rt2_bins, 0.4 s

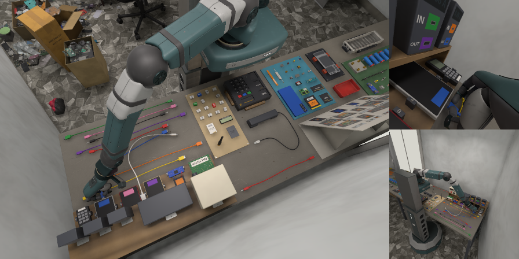R 334 -652 828, 25 -7 -96, 7 -99 9, 2, tips 17 35 107, 18 57 109, 7 46 62. Base. Camera 520 -355 1690, -33 18 -93, 40 92 3

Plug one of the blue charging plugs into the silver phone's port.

0 113 129 130 131 127 121 255 129 134 122 129 122 122 128 128 129 128 128 128
